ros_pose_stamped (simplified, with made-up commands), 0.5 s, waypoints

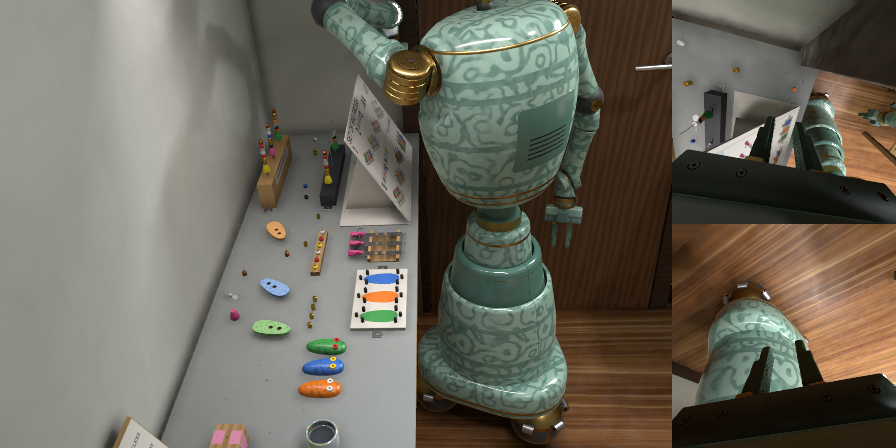R 52 -325 470, -23 30 -93, -80 -60 1, 30. L 460 15 1011, -1 1 -100, -61 -79 -1, 25. Base. Camera -1175 1123 1866, 73 -38 -56, -53 -84 -11
right_pose: {position: {x: 0.0524, y: -0.3253, z: 0.4697}, orientation: {x: -0.879, y: 0.438, z: 0.173, w: 0.083}}
right_gripper: {position: 0.0301}
left_pose: {position: {x: 0.4599, y: 0.0154, z: 1.0109}, orientation: {x: -0.946, y: 0.323, z: 0.005, w: 0.005}}
left_gripper: {position: 0.0248}
base: {forward: 0.0000, left: 0.0000, turn_left: 0.000}

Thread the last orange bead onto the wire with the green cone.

right_pose: {position: {x: 0.0524, y: -0.3251, z: 0.4698}, orientation: {x: -0.878, y: 0.438, z: 0.173, w: 0.083}}
left_pose: {position: {x: 0.4543, y: -0.0112, z: 0.8423}, orientation: {x: -0.946, y: 0.323, z: 0.002, w: 0.003}}
base: {forward: -0.0001, left: -0.0002, turn_left: 0.000}
